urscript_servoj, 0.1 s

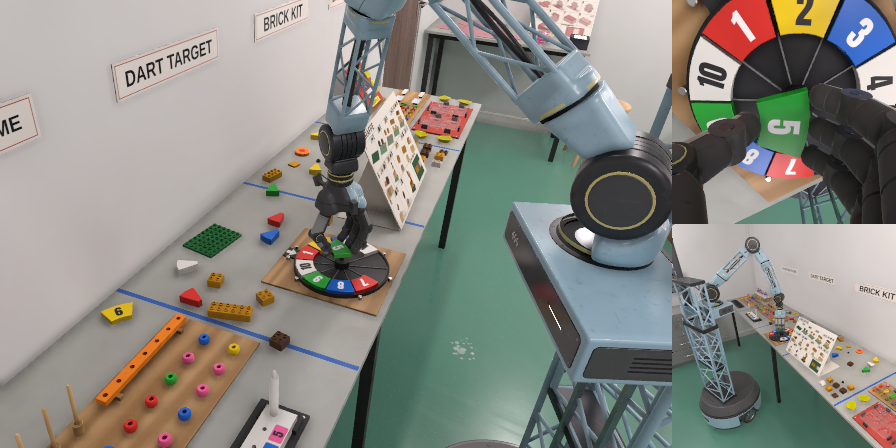R joints 29 47 -15 119 27 19 82, 469 -370 79, -4 -2 -100, -84 -54 4, 40, tips 0 -32 176, 30 29 177, 0 31 178, -30 28 177. Torso joints 633. Base. Camera 521 734 826, -3 -85 -53, -100 0 6
servoj([0.4996, 0.8129, -0.2563, 2.0685, 0.4735, 0.3256, 1.4346])
rq_move(188)
set_thumb([0.000, -0.032, 0.176])
set_index([0.030, 0.029, 0.177])
set_middle([0.000, 0.031, 0.178])
set_ring([-0.030, 0.028, 0.177])
set_torso([0.633])
set_base([0.000, 0.000, 0.0000])

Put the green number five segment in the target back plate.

servoj([0.5789, 0.8017, -0.2725, 2.1309, 0.5350, 0.2941, 1.4586])
rq_move(213)
set_thumb([0.000, -0.028, 0.175])
set_index([0.030, 0.028, 0.177])
set_middle([0.000, 0.028, 0.177])
set_ring([-0.030, 0.027, 0.177])
